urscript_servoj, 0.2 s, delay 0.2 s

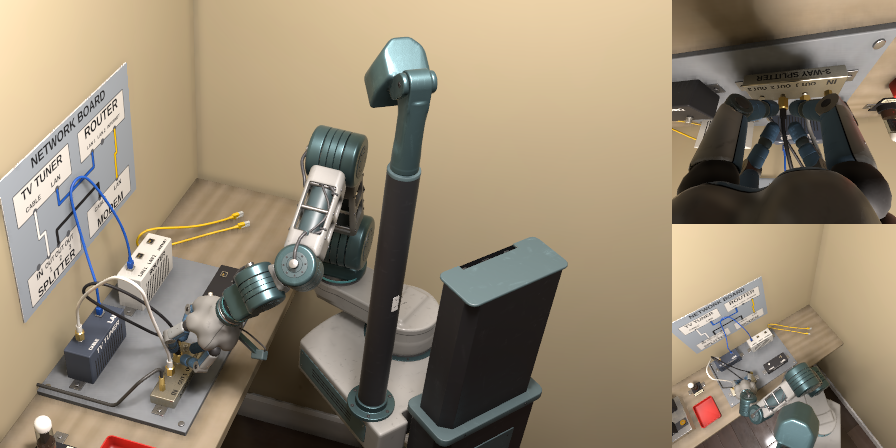R joints -21 -107 12 121 49 39 17, 195 418 88, 49 32 -81, 10 90 42, 25, tips 0 -22 158, 22 0 158, 0 22 158, -22 0 157. Torso joints 552. Base. Camera -909 912 1312, 64 -47 -61, -55 -83 7
servoj([-0.3730, -1.8728, 0.2108, 2.1113, 0.8486, 0.6832, 0.2902])
rq_move(215)
set_thumb([0.000, -0.022, 0.158])
set_index([0.022, 0.000, 0.158])
set_middle([0.000, 0.022, 0.158])
set_ring([-0.022, 0.000, 0.157])
set_torso([0.552])
set_base([0.000, 0.000, 0.0000])

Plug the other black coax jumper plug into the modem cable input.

servoj([-0.4040, -1.8971, 0.1616, 2.0950, 0.9176, 0.7569, 0.2503])
rq_move(214)
set_base([0.000, 0.000, -0.0003])
